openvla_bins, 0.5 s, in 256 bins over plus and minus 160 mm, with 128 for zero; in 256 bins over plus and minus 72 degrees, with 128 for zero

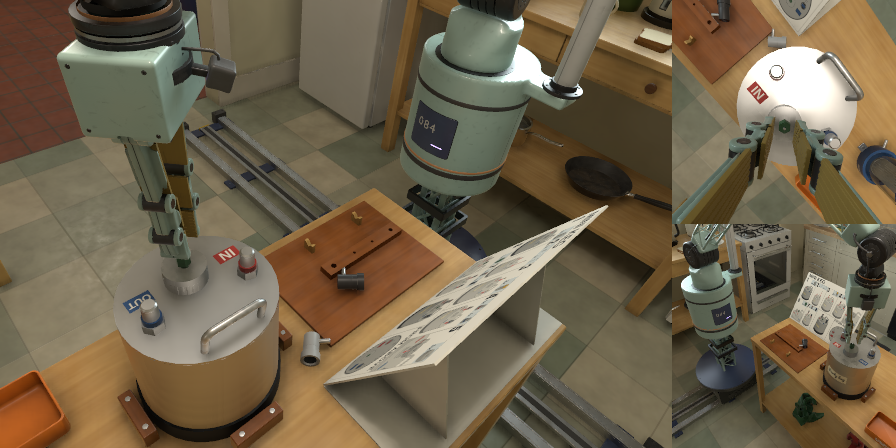R -189 8 590, -5 74 67, -8 67 -74, 27. Camera 720, 9 -72 -69

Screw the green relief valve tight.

126 143 141 130 122 126 39
